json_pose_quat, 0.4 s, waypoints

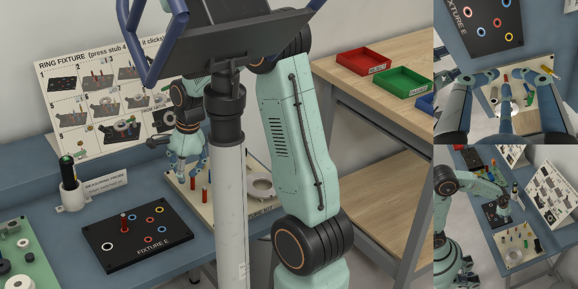R 419 31 119, 9 3 -100, 72 -69 5, 26, tips 0 -21 147, 18 10 147, -18 11 146. Base. Camera -555 562 978, 69 -45 -57, -53 -85 2
{"arm": {"position": [0.419, 0.031, 0.119], "rotation": [0.005, 0.917, 0.395, 0.049], "gripper": 0.026, "thumb": [0.000, -0.021, 0.147], "index": [0.018, 0.010, 0.147], "middle": [-0.018, 0.011, 0.146]}, "base": [0.000, 0.000, 0.000]}

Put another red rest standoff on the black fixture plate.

{"arm": {"position": [0.415, -0.028, 0.067], "rotation": [0.000, 0.745, 0.667, 0.006]}}
